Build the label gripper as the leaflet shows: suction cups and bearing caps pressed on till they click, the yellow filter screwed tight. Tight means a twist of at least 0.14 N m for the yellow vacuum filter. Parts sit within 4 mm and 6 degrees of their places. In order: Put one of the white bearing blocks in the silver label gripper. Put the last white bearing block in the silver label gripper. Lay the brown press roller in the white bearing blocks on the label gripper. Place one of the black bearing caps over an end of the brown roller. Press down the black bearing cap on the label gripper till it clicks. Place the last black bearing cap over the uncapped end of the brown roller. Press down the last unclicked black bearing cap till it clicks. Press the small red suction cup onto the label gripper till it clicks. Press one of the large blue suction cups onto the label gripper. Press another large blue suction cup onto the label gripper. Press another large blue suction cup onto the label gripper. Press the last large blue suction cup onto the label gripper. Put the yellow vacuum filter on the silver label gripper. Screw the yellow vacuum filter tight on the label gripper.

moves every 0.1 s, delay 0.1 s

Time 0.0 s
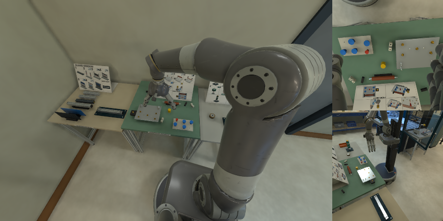C553 R490634364500600500404500528152t500408676i530590678m500590678r470590678e541529287 E516553

hold
B500500502
B500500508
B500500516
B500500524
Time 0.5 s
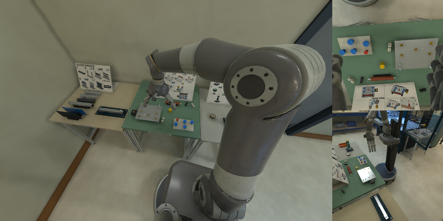C553 R490634364500600500404500528152t500408676i530590678m500590678r470590678e541529287 E516553

B500500532
R499500499 B500500539
B500500546
B500500552
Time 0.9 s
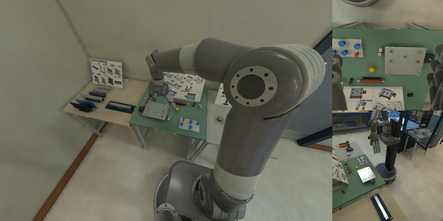C553 R490634364500600500404500528152t500408676i530590678m500590678r470590678e541529287 E516553

B500500559
B500500564
R499500500 B500500568
B500500572
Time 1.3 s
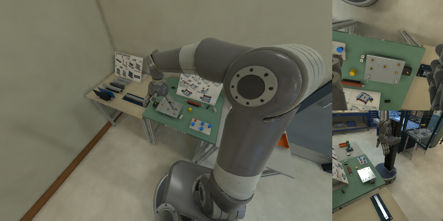C553 R490634364500600500404500528152t500408676i530590678m500590678r470590678e542529287 E516553

B500500576
R500499499 B500500578
B500500580
B500500581
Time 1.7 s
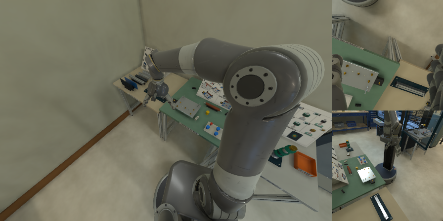C553 R489634364500600500404500528152t500408676i530590678m500590678r470590678e541529287 E516553

B500500582
B500500581
B500500580
B500500578
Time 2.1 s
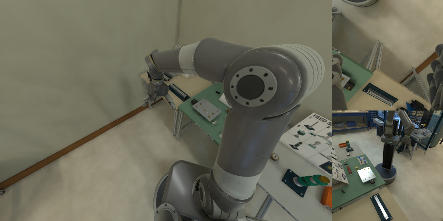C553 R489634364500600500404500528152t500408676i530590678m500590678r470590678e542529287 E516553

B500500575
B500500571
B500500567
R501500500 B500500562
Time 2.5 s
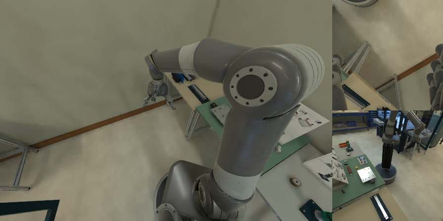C553 R489634364500600500404500528152t500408676i530590678m500590678r470590678e542529287 E516553

B500500557
B500500551
B500500544
B500500537
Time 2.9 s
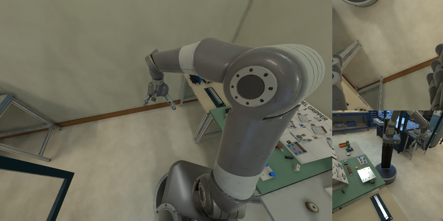C553 R490634364500600500404500528152t500408676i530590678m500590678r470590678e542529287 E516553

R501500501 B500500530
B500500522
B500500514
R502500500 B500500507
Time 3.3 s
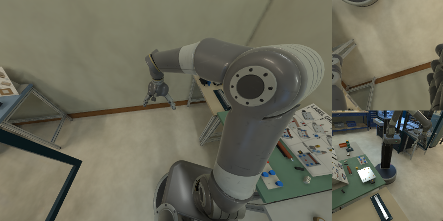C553 R490634364500600500404500528152t500408676i530590678m500590678r470590678e541529287 E516553

B504500501
B512500499
B523500499
B533500500
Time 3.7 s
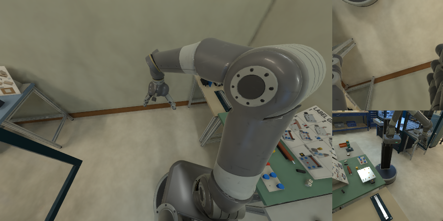C553 R490634365500600500404500528152t500408676i530590678m500590678r470590678e541529287 E516553

B542500500
B549500500
B555500500
R500500501 B561500500
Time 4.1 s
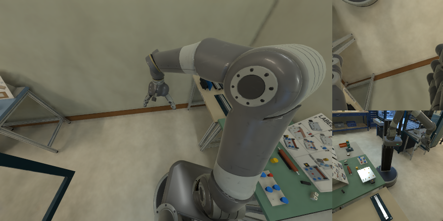C553 R490634364500600500404500528152t500408676i530590678m500590678r470590678e541529287 E516553

B565500500
B567500500
B566500500
B565500500
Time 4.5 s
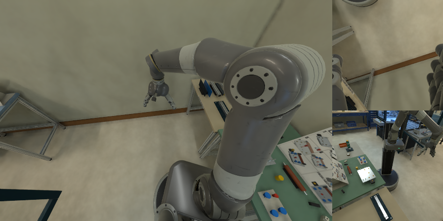C553 R490634364500600500404500528152t500408676i530590678m500590678r470590678e541529287 E516553

B562500500
B557500501
B552500501
B544500500
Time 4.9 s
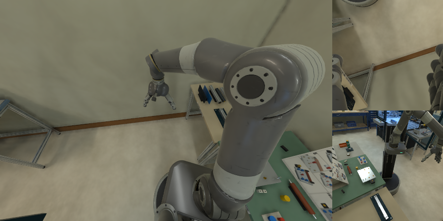C553 R490634364500600500404500528152t500408676i530590678m500590678r470590678e540529284 E516553

B535500500
B526500500
B516500500
B506500499
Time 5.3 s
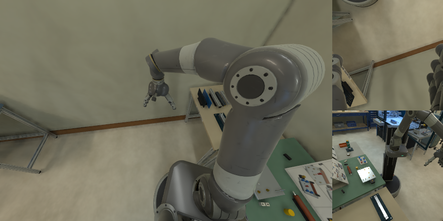C553 R490634364500600500404500528152t500408676i530590678m500590678r470590678e541529287 E516553

B500500493
B499500482
B500500470
R502500502 B500500459
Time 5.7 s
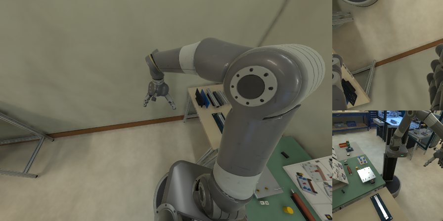C553 R490634364500600500404500528152t500408676i530590678m500590678r470590678e541529287 E516553

R502500501 B500500449
B500500440
R501500500 B500500433
B499500428
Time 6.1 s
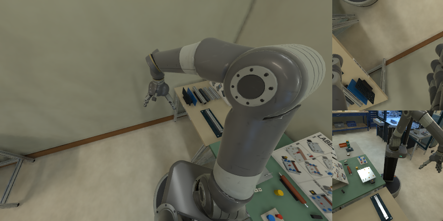C553 R490634365500600500404500528152t500408676i530590678m500590678r470590678e540529287 E516553

R501500500 B500500426
B500500424
B500500424
B500500427
